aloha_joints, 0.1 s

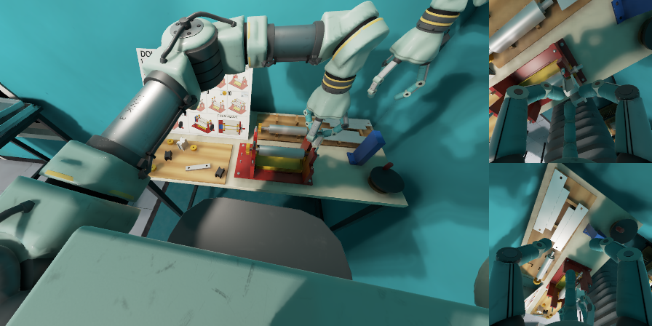R joints 117 29 -122 53 -96 110 -22, 622 -319 230, 0 0 -100, -100 -5 0, 66, tips 0 -41 147, 36 21 146, -36 20 146. L joints 100 -5 -88 77 -115 108 -40, 467 -136 163, 0 -8 -100, 3 -100 8, 21, tips 0 22 133, 15 -9 132, -13 -9 131. Torso joints 308. Base. Camera 98 10 512, 56 10 -83, 18 -98 0
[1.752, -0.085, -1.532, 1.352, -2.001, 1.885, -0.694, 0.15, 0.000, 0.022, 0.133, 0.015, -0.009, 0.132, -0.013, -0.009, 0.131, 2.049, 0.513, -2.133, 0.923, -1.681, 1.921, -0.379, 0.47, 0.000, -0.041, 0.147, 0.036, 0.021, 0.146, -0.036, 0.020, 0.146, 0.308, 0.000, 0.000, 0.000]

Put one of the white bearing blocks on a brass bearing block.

[1.730, -0.062, -1.519, 1.389, -2.013, 1.858, -0.665, 0.04, 0.000, 0.014, 0.128, 0.013, -0.004, 0.129, -0.014, -0.004, 0.130, 2.049, 0.513, -2.133, 0.923, -1.681, 1.921, -0.379, 0.47, 0.000, -0.041, 0.146, 0.036, 0.021, 0.146, -0.036, 0.021, 0.146, 0.308, 0.000, 0.000, 0.000]
